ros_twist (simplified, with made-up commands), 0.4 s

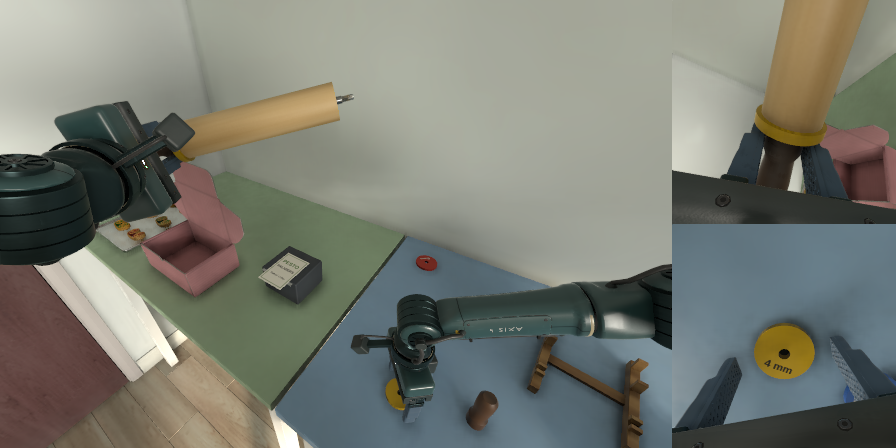R 364 -159 23, 0 -1 -100, 100 1 0, 83. L 510 181 462, 99 -3 -10, -11 -23 -97, 32. Base. Head -6 34. Camera 118 -8 585, 82 -8 -57, -10 -100 0

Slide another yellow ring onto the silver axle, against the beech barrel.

right_twist: {linear: {x: 0.001, y: 0.002, z: -0.023}, angular: {x: 0.00, y: 0.00, z: 0.00}}
right_gripper: {position: 0.083}
left_twist: {linear: {x: 0.000, y: 0.000, z: 0.000}, angular: {x: 0.00, y: 0.00, z: 0.00}}
left_gripper: {position: 0.000}
cmd_vel: {linear: {x: 0.000, y: 0.000}, angular: {z: 0.000}}
head: {pan: 0.00, tilt: 0.00}
